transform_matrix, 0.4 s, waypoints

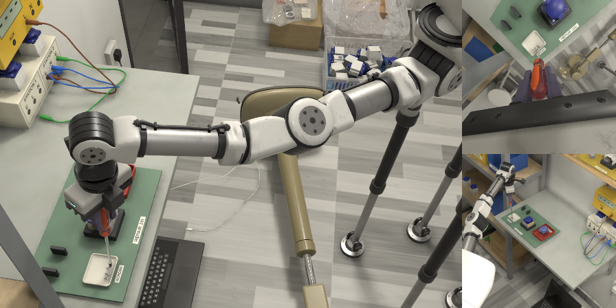R 958 106 215, 10 0 -99, -82 -57 -8, 22. Base. Camera 883 662 1066, -18 -59 -79, -96 29 0
matrix: 0.563 -0.820 0.102 0.958 -0.824 -0.567 -0.003 0.106 0.060 -0.082 -0.995 0.215; gripper: 0.022
base: 0.000 0.000 0.000

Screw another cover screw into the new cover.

matrix: 0.561 -0.819 0.125 0.962 -0.825 -0.565 -0.003 0.101 0.073 -0.101 -0.992 0.228; gripper: 0.000
